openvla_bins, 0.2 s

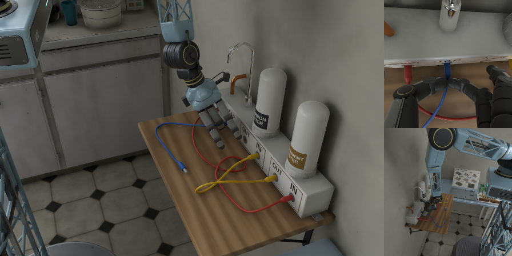R 90 -13 1246, 44 72 54, 24 49 -84, 0, tips 0 -13 159, 30 96 176, 0 7 163, -30 96 176. Camera 1649, 0 -80 -60

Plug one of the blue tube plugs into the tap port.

128 127 128 128 128 128 0 128 129 128 128 128 128 128 127 127 128 128 128
